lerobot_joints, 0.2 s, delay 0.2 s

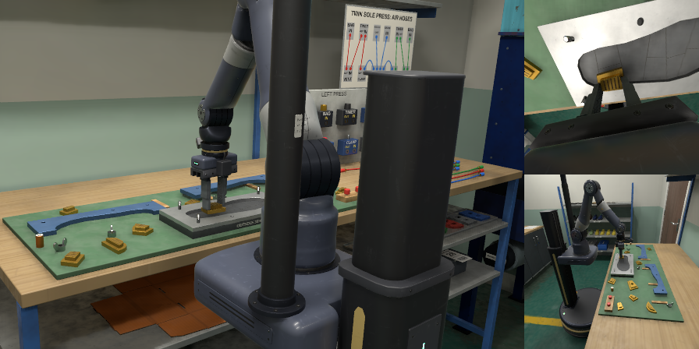R joints 8 31 108 0 42 -15, 417 -48 71, 0 0 -100, 13 -99 0, 37. Torso joints 522. Base. Camera -617 653 457, 75 -62 -24, -63 -78 4
{"j1.pos": 7.9, "j2.pos": 30.7, "j3.pos": 107.7, "j4.pos": 0.2, "j5.pos": 41.9, "j6.pos": -15.3, "grip.pos": 34, "t1.pos": 522.0, "forward.pos": 0.0, "left.pos": 0.0, "turn_left.pos": 0.0}

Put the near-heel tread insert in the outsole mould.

{"j1.pos": 7.9, "j2.pos": 31.0, "j3.pos": 107.3, "j4.pos": 0.2, "j5.pos": 41.9, "j6.pos": -15.4, "grip.pos": 24, "t1.pos": 522.0, "forward.pos": 0.1, "left.pos": -0.1, "turn_left.pos": 0.0}
